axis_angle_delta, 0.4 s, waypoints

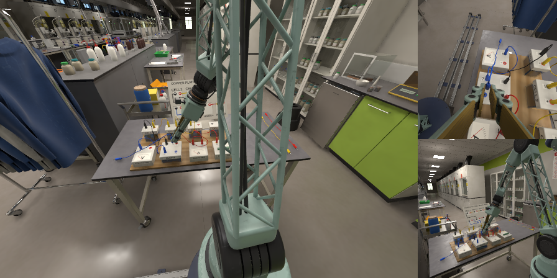R 526 -221 180, 37 36 -86, 70 -71 0, 12. Base. Camera 32 140 645, 46 -62 -63, -80 -60 0

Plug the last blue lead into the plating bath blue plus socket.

position: -0.9 -0.3 -3.6; rotation: -0.47 0.87 -0.13 1.0; gripper: 0.0
base: 0.0 0.0 0.0
